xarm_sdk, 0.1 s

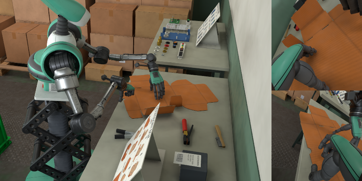R 367 10 27, 0 12 -99, 62 78 9, 30, tips 16 16 107, 16 78 108, 6 44 74, -10 40 66, -21 39 60. L 561 66 15, 3 -4 -100, -10 99 -4, 96, tips 15 12 123, 21 -106 124, 4 -106 126, -13 -107 122, -28 -104 102. Base. Camera 158 -1586 993, 15 86 -49, 99 -16 2
right.set_servo_cartesian([366.6, 9.5, 26.9, 174.9, -4.3, 141.9])
right.set_gripper_position(266)
right.move_thumb(15.6, 15.8, 106.9)
right.move_index(16.0, 78.0, 107.7)
right.move_middle(6.2, 43.8, 74.4)
right.move_ring(-10.0, 40.0, 66.4)
right.move_little(-21.2, 39.0, 60.0)
left.set_servo_cartesian([561.3, 65.6, 14.9, -177.8, 1.4, -174.2])
left.set_gripper_position(850)
left.move_thumb(15.1, 12.2, 123.0)
left.move_index(21.1, -105.7, 124.2)
left.move_middle(3.6, -105.6, 125.8)
left.move_ring(-12.6, -106.9, 121.6)
left.move_little(-28.2, -104.4, 102.2)
base.move(0.0, 0.0, 0.0)

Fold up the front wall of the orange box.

right.set_servo_cartesian([371.0, 9.8, -0.4, 174.7, -4.8, 141.9])
right.set_gripper_position(268)
right.move_thumb(15.7, 15.9, 106.6)
right.move_index(15.7, 78.8, 107.9)
right.move_middle(6.1, 43.8, 74.7)
right.move_ring(-10.0, 40.2, 66.4)
right.move_little(-21.6, 38.9, 59.7)
left.set_servo_cartesian([557.3, 68.6, -9.1, -178.5, -0.1, -174.5])
left.set_gripper_position(782)
left.move_thumb(17.5, 1.4, 124.9)
left.move_middle(5.6, -98.6, 127.8)
